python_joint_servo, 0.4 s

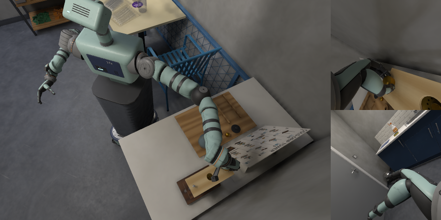R joints -46 36 17 139 68 -17 81, 299 -335 197, 67 73 -10, 69 -67 -28, 81, tips 13 -10 103, 18 89 104, 3 90 105. L joints 43 88 -25 61 92 -124 128, 391 726 301, 0 0 -100, 30 -95 0, 18, tips 13 -24 104, 20 -54 104, 5 -55 104. Torso joints 292. Base. Camera 628 492 1115, -46 -13 -88, -31 95 3
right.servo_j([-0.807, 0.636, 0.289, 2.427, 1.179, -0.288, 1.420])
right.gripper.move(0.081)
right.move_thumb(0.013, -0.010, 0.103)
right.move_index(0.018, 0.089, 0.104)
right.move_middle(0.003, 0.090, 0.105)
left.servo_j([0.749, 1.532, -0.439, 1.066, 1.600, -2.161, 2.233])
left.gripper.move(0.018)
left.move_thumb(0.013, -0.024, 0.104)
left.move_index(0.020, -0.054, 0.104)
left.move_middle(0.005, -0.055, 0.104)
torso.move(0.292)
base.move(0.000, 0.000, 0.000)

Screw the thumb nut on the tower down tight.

right.servo_j([-0.808, 0.633, 0.296, 2.434, 1.179, -0.295, 1.428])
left.servo_j([0.041, 1.914, -0.211, 1.255, 1.834, -1.149, 1.135])
left.gripper.move(0.003)
left.move_thumb(0.013, -0.045, 0.096)
left.move_index(0.019, -0.046, 0.102)
left.move_middle(0.005, -0.046, 0.101)
torso.move(0.290)
